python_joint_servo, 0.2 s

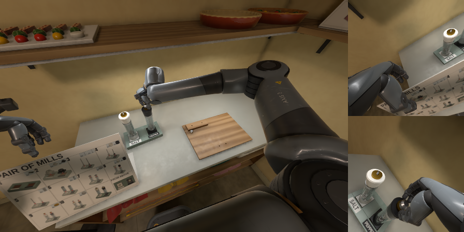R joints 85 51 -87 104 59 -52 58, 628 -7 260, 1 -2 -100, 90 44 0, 30, tips 17 24 123, 26 70 124, 6 70 124, -13 40 65. L joints 51 115 -50 114 -78 70 -145, 433 356 337, -34 -9 -94, -90 -26 35, 59, tips 17 -9 124, 27 -85 125, 6 -85 125, -16 -85 121. Torso joints 779. Base. Head -16 47. Camera 127 -22 684, 66 -19 -73, -28 -96 0
right.servo_j([1.479, 0.886, -1.514, 1.817, 1.036, -0.909, 1.012])
right.gripper.move(0.030)
right.move_thumb(0.017, 0.024, 0.123)
right.move_index(0.026, 0.070, 0.124)
right.move_middle(0.006, 0.070, 0.124)
right.move_ring(-0.013, 0.040, 0.065)
left.servo_j([0.898, 2.011, -0.880, 1.986, -1.367, 1.230, -2.538])
left.gripper.move(0.059)
left.move_thumb(0.017, -0.009, 0.124)
left.move_index(0.027, -0.085, 0.125)
left.move_middle(0.006, -0.085, 0.125)
left.move_ring(-0.016, -0.085, 0.121)
torso.move(0.779)
base.move(0.000, 0.000, 0.000)
head.move(-0.280, 0.820)

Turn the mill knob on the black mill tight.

right.servo_j([1.478, 0.908, -1.478, 1.743, 1.369, -0.741, 0.410])
right.move_index(0.025, 0.070, 0.124)
right.move_middle(0.006, 0.070, 0.125)
right.move_ring(-0.013, 0.040, 0.066)
left.servo_j([0.897, 2.009, -0.881, 1.984, -1.368, 1.230, -2.540])
left.gripper.move(0.060)
